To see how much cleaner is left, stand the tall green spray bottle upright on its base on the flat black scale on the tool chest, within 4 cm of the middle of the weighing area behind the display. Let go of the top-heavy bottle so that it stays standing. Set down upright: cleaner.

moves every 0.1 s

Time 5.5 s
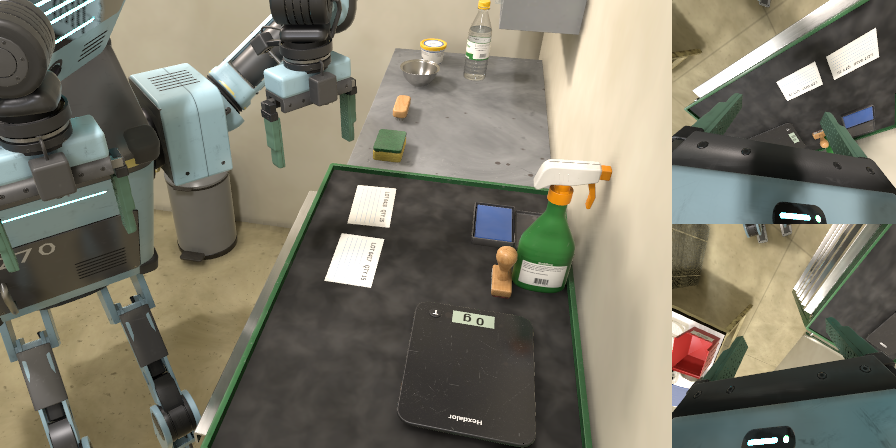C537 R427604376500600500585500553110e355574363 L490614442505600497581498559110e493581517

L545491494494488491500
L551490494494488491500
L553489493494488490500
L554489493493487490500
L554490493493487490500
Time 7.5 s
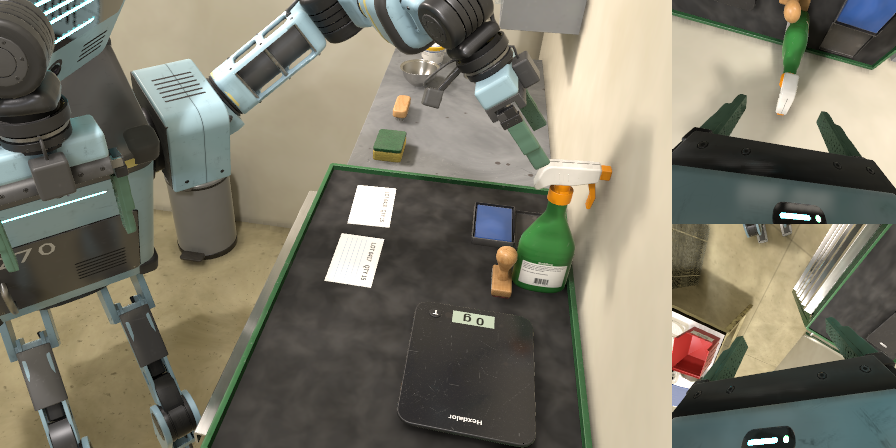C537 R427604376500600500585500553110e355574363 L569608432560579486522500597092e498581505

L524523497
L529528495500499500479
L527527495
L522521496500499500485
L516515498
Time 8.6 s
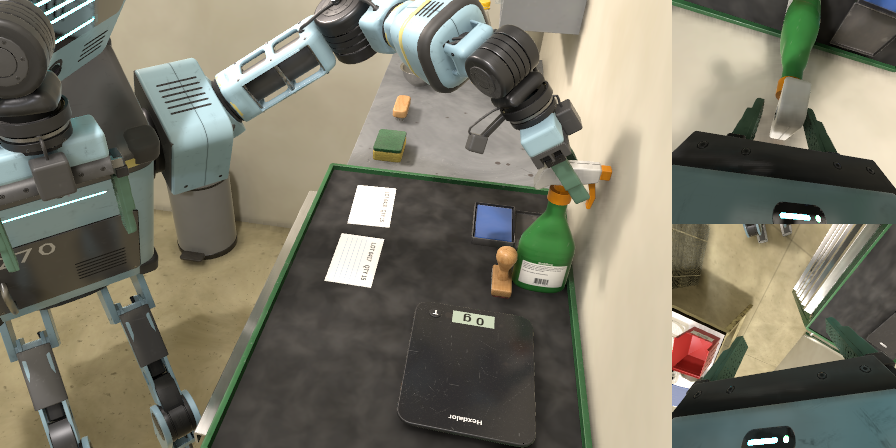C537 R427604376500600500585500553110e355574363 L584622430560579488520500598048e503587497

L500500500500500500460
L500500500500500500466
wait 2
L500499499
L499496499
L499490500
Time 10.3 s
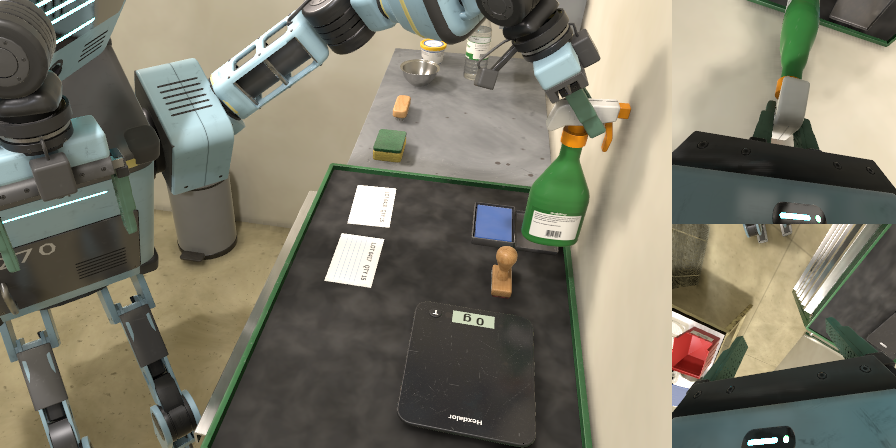C537 R428604376500600500585500553110e355574363 L584599430560579488520500598024e499579489

L499498500
hold
L499498500
hold
L497497497500501500500
L494495492500503500500
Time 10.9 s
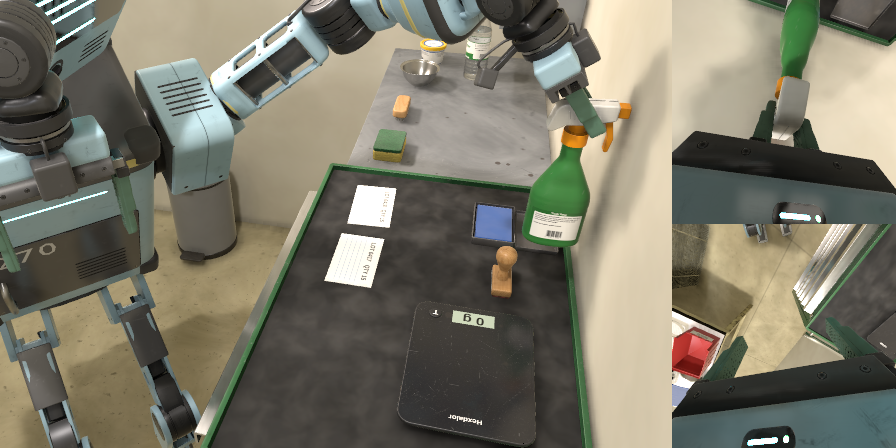C537 R428604376500600500585500553110e355574363 L584598429560579487521500598024e499579488

L488494485500505500500
L482494477500507500500
L477495470500508500500
L473496463500508500500
L470498459500507500500
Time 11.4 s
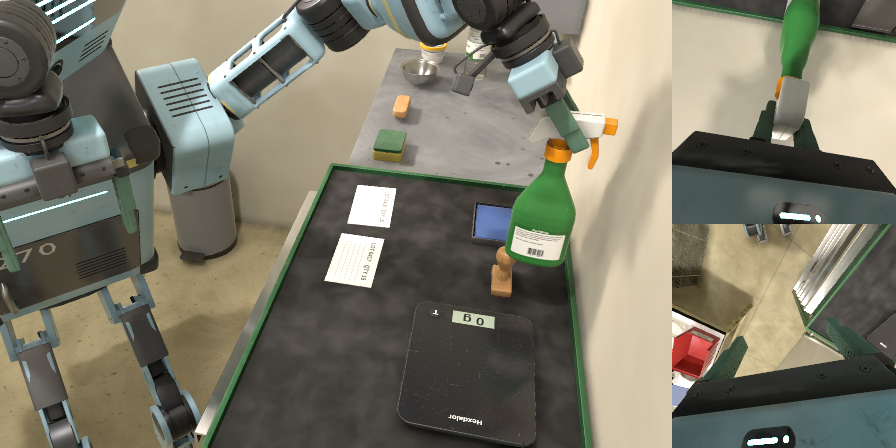C537 R428604376500600500585500553110e355574363 L572596413558579479534500594024e497577485

L469501459500508500500
L469503459500508500500
L469505460500508500500e500501484
L469509460500508500500e504507484
L471514461500508500500e504508484
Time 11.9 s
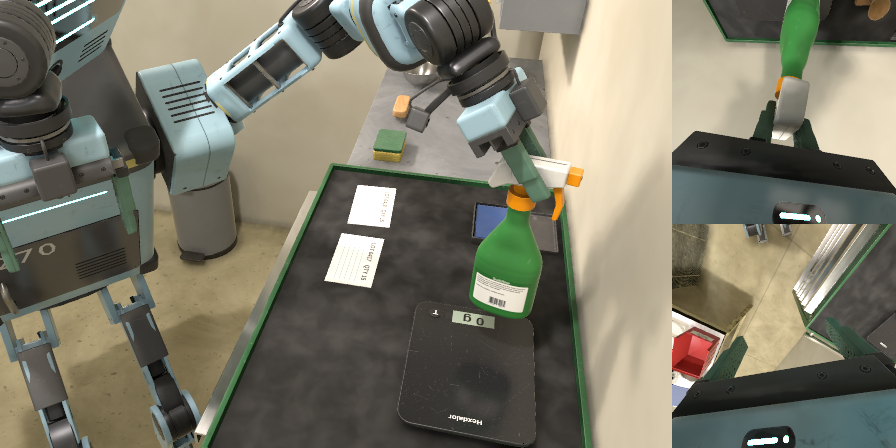C537 R428604376500600500585500553110e355574363 L556600391554579471547500588024e497576477

L474519465500508500500
L478523472500508500500
L485525481500507501500
L491524489500505501500
L495520495500503500500
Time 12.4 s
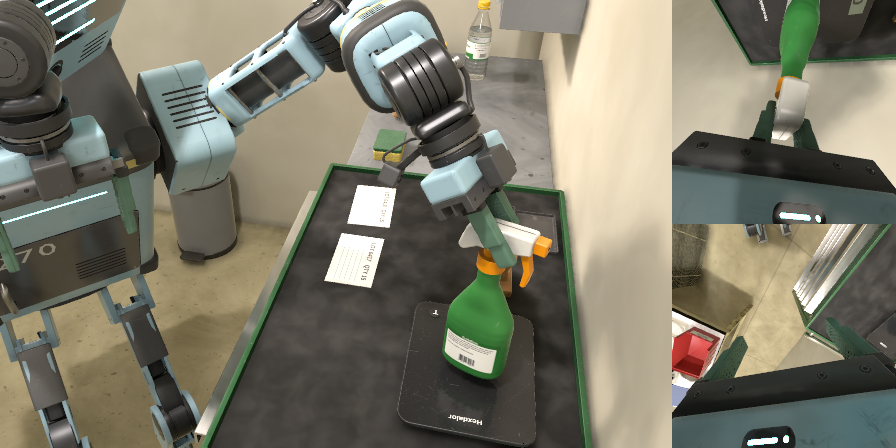C537 R428604376500600500585500553110e355574363 L547613379550579464557501582024e498580472

L497513499
L498507500501501500500
hold
hold
L500498501
hold
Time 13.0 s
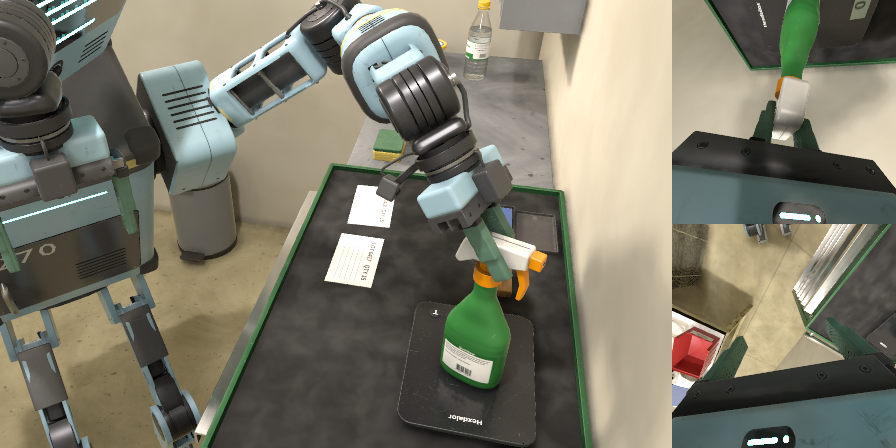C537 R428604376500600500585500553110e355574363 L547617379550579464558500581024e499581473

hold
hold
hold
L499498501
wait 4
L499500500
L499502500
L500503501
L500502501
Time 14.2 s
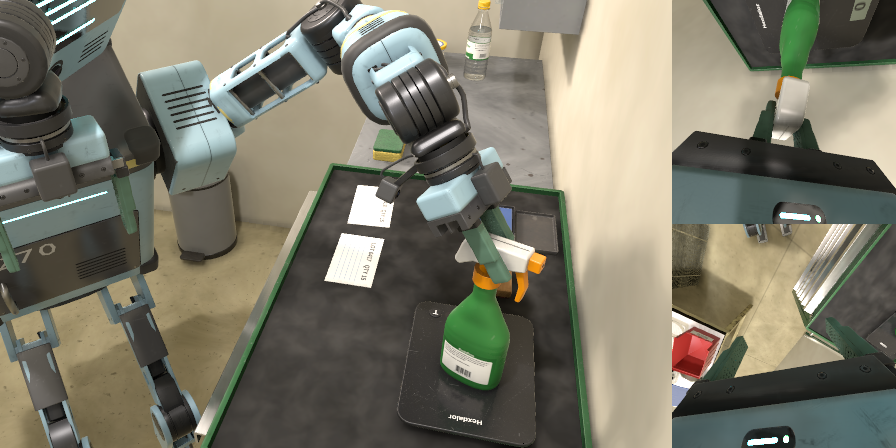C537 R428604376500600500585500553110e355574363 L547617379550579464558500581024e500581473

L499502501
L499499500
L500499500
hold
hold
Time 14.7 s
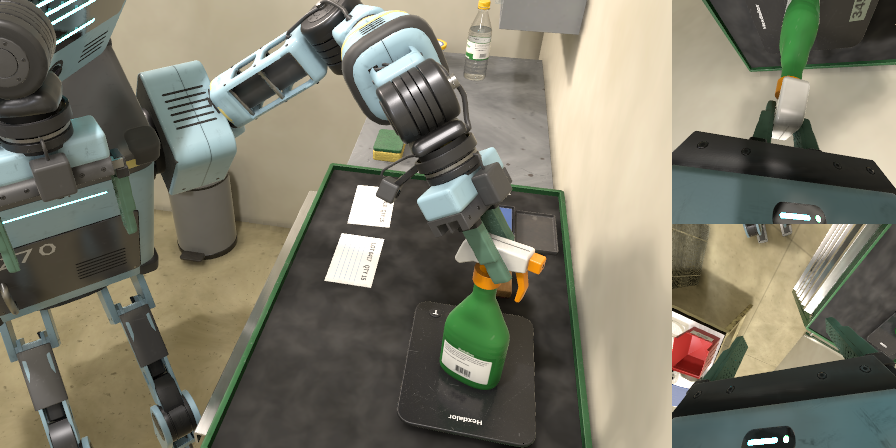C537 R428604376500600500585500553110e355574363 L547617379550579464558500581024e500581473

hold
hold
L500500500499500500516
hold
hold
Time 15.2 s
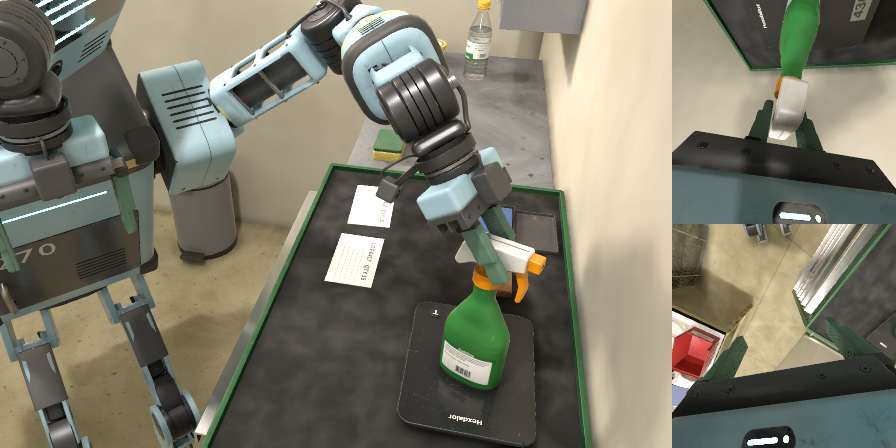C537 R427604376500600500585500553110e355574363 L547617379550579464558500581038e500581473

hold
L500500500500500500525
L498496502
L494491504500500500522
L490485507
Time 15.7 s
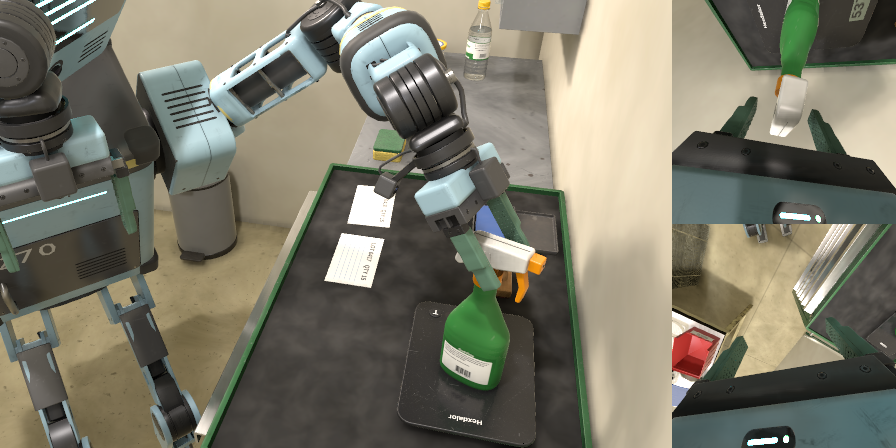C537 R428604376500600500585500553110e355574363 L546616380550579464558500581072e499581474

L487480510500500500514
L483474512
L480470514501500500515
L479468514
L480469513500500500506
